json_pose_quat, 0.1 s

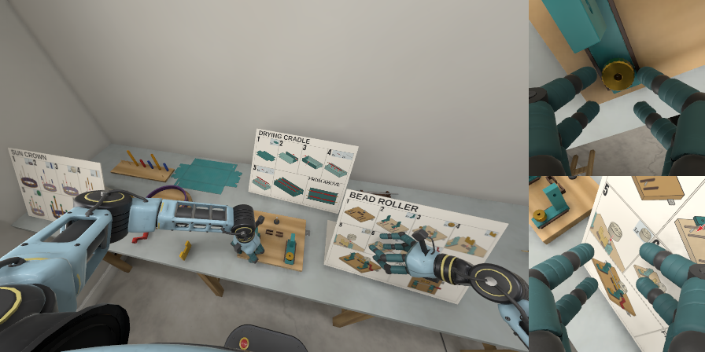R 419 -271 182, 48 57 -67, 76 -65 0, 38, tips 18 -27 131, 19 27 131, -19 27 131, -19 -27 131. L 379 128 43, 0 -1 -100, -42 -91 1, 34, tips 19 25 131, 19 -25 131, -19 -25 131, -19 25 131. Base. Camera 130 16 733, 66 14 -74, 21 -98 0
{"right": {"position": [0.419, -0.271, 0.182], "rotation": [0.172, -0.828, -0.384, -0.370], "gripper": 0.038, "thumb": [0.018, -0.027, 0.131], "index": [0.019, 0.027, 0.131], "middle": [-0.019, 0.027, 0.131], "ring": [-0.019, -0.027, 0.131]}, "left": {"position": [0.379, 0.128, 0.043], "rotation": [0.004, 0.976, -0.216, 0.001], "gripper": 0.034, "thumb": [0.019, 0.025, 0.131], "index": [0.019, -0.025, 0.131], "middle": [-0.019, -0.025, 0.131], "ring": [-0.019, 0.025, 0.131]}, "base": [0.000, 0.000, 0.000]}

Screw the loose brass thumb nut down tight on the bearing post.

{"right": {"thumb": [0.019, -0.028, 0.131], "ring": [-0.019, -0.026, 0.131]}, "left": {"position": [0.377, 0.119, 0.042], "rotation": [0.003, 1.000, 0.010, 0.001], "ring": [-0.019, 0.024, 0.131]}}
